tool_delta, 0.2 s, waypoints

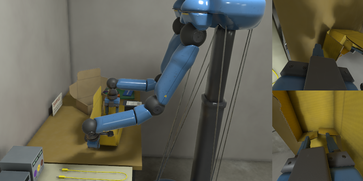R -129 716 1460, 0 100 0, -100 0 7, 55. L -180 739 1128, 5 82 57, 7 -57 82, 0. Base. Camera 798, 1 34 94, 100 -4 0

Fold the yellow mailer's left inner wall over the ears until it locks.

R500501509500500500501 L500528498500500500520 B500500500
